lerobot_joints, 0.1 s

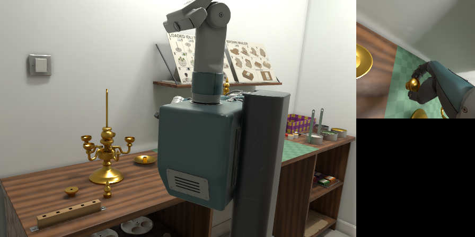R joints 102 84 -111 83 53 -65 52, 483 -635 121, -17 -18 -97, 70 -72 1, 36, tips 14 19 124, 24 69 125, 6 73 125, -10 43 56, -22 42 51. Torso joints 680. Base. Camera -235 632 534, 48 -85 -21, -86 -50 5
{"j1.pos": 102.3, "j2.pos": 83.8, "j3.pos": -111.5, "j4.pos": 82.8, "j5.pos": 53.4, "j6.pos": -65.4, "j7.pos": 51.6, "grip.pos": 38, "thumb_x.pos": 14.2, "thumb_y.pos": 19.4, "thumb_z.pos": 124.4, "index_x.pos": 24.3, "index_y.pos": 68.8, "index_z.pos": 125.4, "middle_x.pos": 6.2, "middle_y.pos": 72.7, "middle_z.pos": 124.6, "ring_x.pos": -10.0, "ring_y.pos": 43.0, "ring_z.pos": 55.9, "little_x.pos": -21.9, "little_y.pos": 41.8, "little_z.pos": 51.0, "t1.pos": 680.0, "forward.pos": 0.0, "left.pos": 0.0, "turn_left.pos": 0.0}

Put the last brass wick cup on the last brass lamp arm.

{"j1.pos": 103.3, "j2.pos": 84.9, "j3.pos": -108.8, "j4.pos": 92.6, "j5.pos": 52.1, "j6.pos": -72.8, "j7.pos": 54.5, "grip.pos": 23, "thumb_x.pos": 17.0, "thumb_y.pos": 41.3, "thumb_z.pos": 119.4, "index_x.pos": 22.4, "index_y.pos": 56.0, "index_z.pos": 121.8, "middle_x.pos": 6.0, "middle_y.pos": 66.1, "middle_z.pos": 122.6, "ring_x.pos": -10.1, "ring_y.pos": 43.2, "ring_z.pos": 55.6, "little_x.pos": -21.5, "little_y.pos": 41.8, "little_z.pos": 51.0, "t1.pos": 680.1, "forward.pos": 0.0, "left.pos": 0.0, "turn_left.pos": 0.0}
